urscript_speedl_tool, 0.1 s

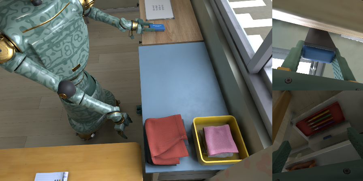R -124 1147 453, 32 94 -12, 27 3 96, 105. L 60 854 1095, 94 28 18, -19 1 98, 49. Base. Camera 1695, -5 83 55, 100 6 0

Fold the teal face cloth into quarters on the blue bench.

speedl(in_tool([0.000, 0.000, 0.000, 0.00, 0.00, 0.00]), a=5) # right
rq_move(13) # right
speedl(in_tool([0.023, 0.000, 0.009, 0.00, 0.00, 0.00]), a=5) # left
rq_move(164) # left
set_base([0.000, 0.000, 0.00])
